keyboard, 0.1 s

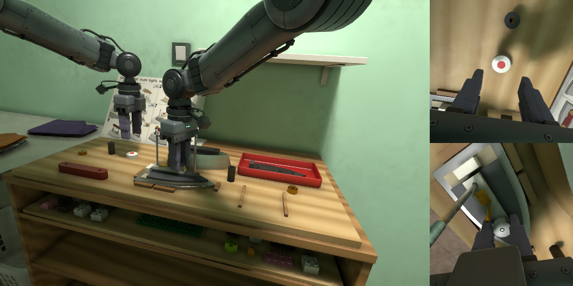R -79 250 561, 0 100 0, 54 0 84, 26. L -257 215 706, 0 100 0, 24 0 97, 52. Base. Camera 321, 2 31 95, 100 -7 0

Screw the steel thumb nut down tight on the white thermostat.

R> e7 x26
